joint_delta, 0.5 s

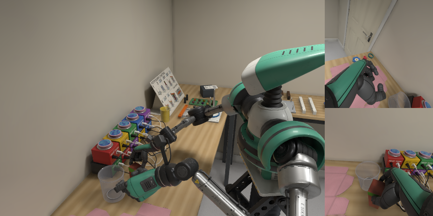R joints 55 32 -64 105 17 -84 111, 561 -60 156, 34 37 -87, 77 -64 2, 25, tips 15 19 124, 15 72 125, 7 45 62, -10 42 56, -22 41 51. L joints 33 64 -16 121 54 -60 107, 545 234 353, 50 -73 -47, -76 -63 18, 15, tips 17 -26 106, 17 -68 107, 6 -44 74, -10 -40 66, -21 -39 60. Torso joints 346. Base. Camera 415 858 895, 1 -90 -43, -100 1 -4

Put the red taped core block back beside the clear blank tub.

R480610535511568616419485t502524494i504476493m500500500r500501499l501500500 L499501501500501500500499t500500500m500500499r500500500l500500500 B500500500
